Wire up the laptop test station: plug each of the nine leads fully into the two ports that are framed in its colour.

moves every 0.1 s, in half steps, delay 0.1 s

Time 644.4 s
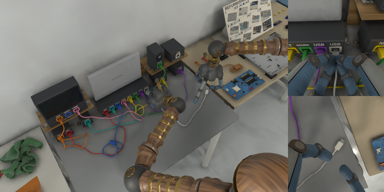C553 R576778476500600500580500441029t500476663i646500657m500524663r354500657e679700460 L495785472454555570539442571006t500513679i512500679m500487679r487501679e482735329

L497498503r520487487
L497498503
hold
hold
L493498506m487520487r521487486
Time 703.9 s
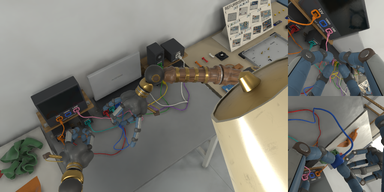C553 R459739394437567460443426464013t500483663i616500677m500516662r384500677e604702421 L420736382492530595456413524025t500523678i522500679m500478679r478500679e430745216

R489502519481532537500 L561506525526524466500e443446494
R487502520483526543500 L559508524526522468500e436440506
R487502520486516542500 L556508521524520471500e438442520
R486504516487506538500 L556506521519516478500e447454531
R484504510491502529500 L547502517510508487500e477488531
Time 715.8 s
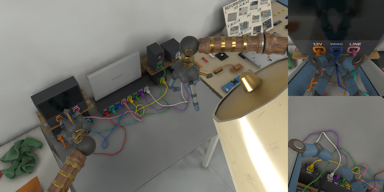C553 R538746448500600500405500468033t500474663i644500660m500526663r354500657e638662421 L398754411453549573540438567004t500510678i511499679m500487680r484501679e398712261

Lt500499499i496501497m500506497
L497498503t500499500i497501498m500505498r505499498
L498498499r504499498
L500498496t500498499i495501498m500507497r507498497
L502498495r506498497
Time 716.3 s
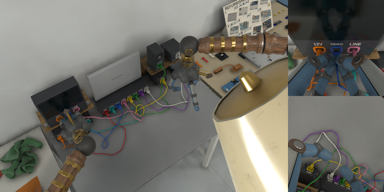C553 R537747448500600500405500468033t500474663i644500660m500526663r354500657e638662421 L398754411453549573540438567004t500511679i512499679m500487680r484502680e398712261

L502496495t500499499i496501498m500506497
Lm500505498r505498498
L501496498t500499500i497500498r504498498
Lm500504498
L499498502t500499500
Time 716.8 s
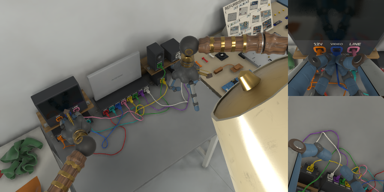C553 R537746448500600500405500468033t500474663i644500660m500526663r354500657e638662421 L398753411453549573540437567004t500511679i512500679m500487680r484502680e398712260

hold
L498498499i497501499
L497500501
hold
L499500502
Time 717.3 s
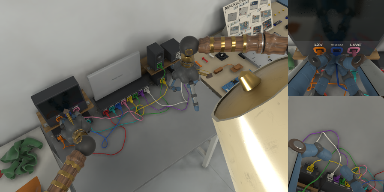C553 R537746448500600500405500468033t500474663i644500660m500526663r354500657e638662421 L397754411453549573540437567004t500511679i512500680m500487680r484501680e398711261

L498498504
L497498503
hold
Lr504499499
hold
hold
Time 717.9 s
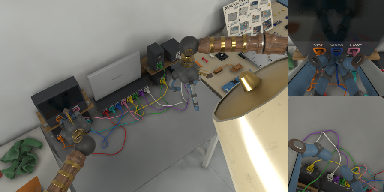C553 R537746448500600500405500468033t500474663i644500660m500526663r354500657e638662421 L397754412453549573540437567005t500511679i512500680m500487680r484501680e398711261

L495498506
L493498510
L491498509
L491498511
L489498515
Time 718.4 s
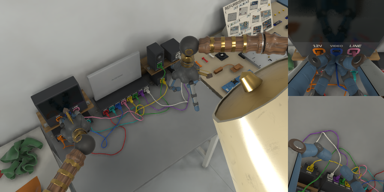C553 R538746448500600500405500468033t500474663i644500660m500526663r354500657e638662421 L397754412453549573539438567005t500511679i512500680m500486680r484501680e398711262

L486500516
L488498512
L486498516
L483498519
L481500522e505508513
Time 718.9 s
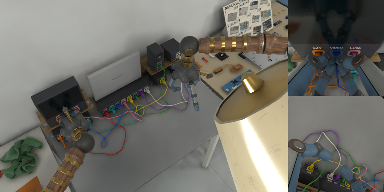C553 R538746448500600500405500468033t500474663i644500660m500526663r354500657e638662421 L396754413453550573539438568006t500511679i512499680m499486680r484500680e398710263

L481500522504500502500t500501500i500501499m501503499e507510514
L483500519m502503499r506500498
L490500508m502504498r507501498
L496500498m502505498r508501498
L497500497m502505498r508501497
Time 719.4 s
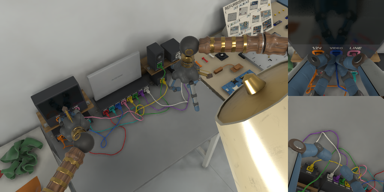C553 R538746448500600500405500468033t500474663i644500660m500526663r354500657e637662421 L396754414454550573539438568008t500512679i513500679m499485680r484500680e398711263

R502496496 L497498497m501506498r508500497
L497496497
hold
Lm500506497r508500496
Lm499507497r509499496
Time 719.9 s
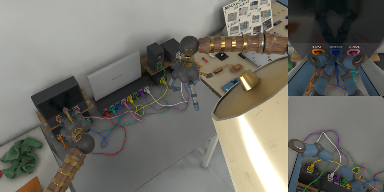C553 R538746448500600500405500468033t500474663i644500660m500526663r354500657e638662421 L397754413453549573540437567007t500512679i513500679m501486680r486501681e398712262

Lt500497500i496500500m499505498r507499497
L498498499t500494500i494500500m499503499r504499498
L501498498500500500500t500496499i493500499
Lt500495497i493500496m499508496r509499496
Lt500492495i488500493m499514493r515499493
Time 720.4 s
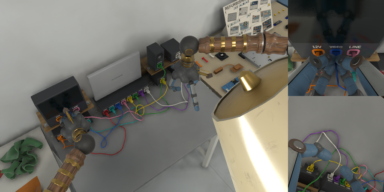C553 R538746448500600500405500468033t500474663i644500660m500526663r354500657e638662421 L397754413453549574539437567005t500511680i512500681m501486681r485501681e398712262

L498500499496500498500t500497497i494500495m499508495r509499495e493482515
L497498503493500497500t500508499i506500497m499497497r497499497e485460524
L497498503490500493500t500516500i513500498m499489498r489499498e481450527
L497496503488500492500i514500500m499487499r488499499e483448528
L499494502490500493500r489499500
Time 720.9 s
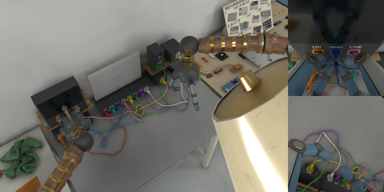C553 R538746448500600500405500468033t500474663i644500660m500526663r354500657e638662421 L396754414455554571538439570014t500517678i515500677m500484678r483500678e395705265

L500494500492500494500t500502500i505500501m500495501r495500500
L502494496494500495500r499500500
L502490495495500498500
L505486494m500501500
L508480488
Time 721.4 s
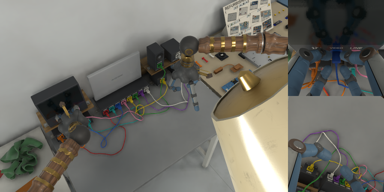C553 R537746448500600500405500468033t500474663i644500660m500526663r354500657e638662421 L396753414457561567535443574033t500526679i526500679m500474679r474500679e393697268

L514474478
L525470469504500502500t500503500i503500500m500497500r498500500
L544468461510500507500t500508500i508500500m500492500r492500500
L562468449515500511500t500509500i508500500m500491500r491500500
L583476443520498513500t500506500i506500500
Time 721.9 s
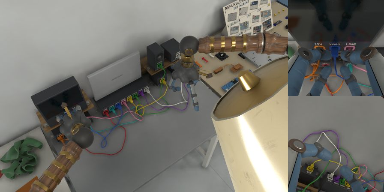C553 R537746448500600500405500468033t500474663i644500660m500526663r354500657e638662421 L404745406456556570537441572041t500531679i530500679m500470679r470500678e392698261

L596484442521498516500
L605494446519498515500e528570495
L606500449517498512500e532570508
L601506456510500507500e530556520
L589508463503500503500e526544529
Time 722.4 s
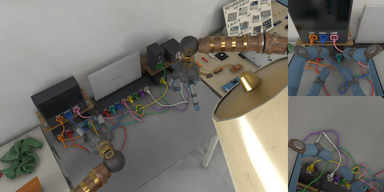C553 R538747448500600500405500468033t500474663i644500660m500526663r354500657e638662421 L431742392449538577544434561050t500535679i534500679m500465679r465500679e399714259

L567508473
L546508481
L525504489
hold
hold
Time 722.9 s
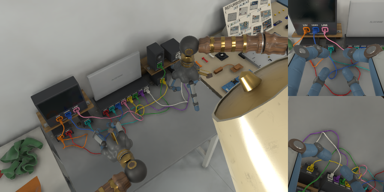C553 R538746448500600500405500468033t500474663i644500660m500526663r354500657e638662421 L445743387449537577544435561050t500535679i534500679m500465679r465500679e402719264

hold
hold
hold
hold
hold
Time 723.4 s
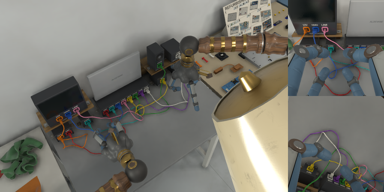C553 R538746448500600500405500468033t500474663i644500660m500526663r354500657e638662421 L445743387449538577544435561050t500535679i534500679m500465679r465500679e402719264

hold
hold
hold
hold
hold
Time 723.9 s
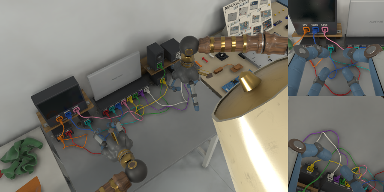C553 R538746448500600500405500468033t500474663i644500660m500526663r354500657e638662421 L445743387449538577544435561050t500535679i534500679m500465679r465500679e402719264

done
